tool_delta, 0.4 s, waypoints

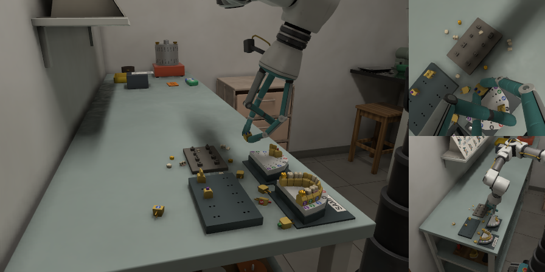R 91 225 598, -35 93 9, 87 29 39, 41, tips 0 53 154, 13 5 200, -12 6 200. Base. Camera 311, 0 36 93, 100 1 0

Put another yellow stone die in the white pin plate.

R495544494529496555486t500501500i494499498m506499498 B500500500
